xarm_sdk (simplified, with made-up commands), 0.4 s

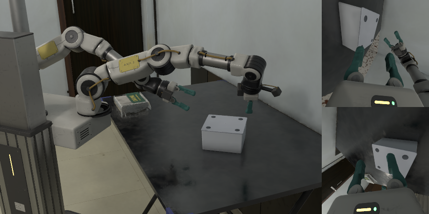R 261 -705 173, 54 19 -82, -78 -27 -57, 50. L 232 -487 164, 15 -92 -37, 6 -37 93, 50. Camera -1036 -1005 673, 83 42 -36, 43 -90 -4
right.set_servo_cartesian([260.9, -704.8, 172.8, -145.1, 0.0, -71.1])
right.set_gripper_position(595)
left.set_servo_cartesian([231.9, -487.2, 164.2, 111.7, -0.1, 8.9])
left.set_gripper_position(587)

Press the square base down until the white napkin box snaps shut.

right.set_servo_cartesian([248.1, -699.2, 191.7, -145.1, 0.2, -71.0])
left.set_servo_cartesian([227.1, -464.7, 174.8, 111.9, 0.0, 8.8])
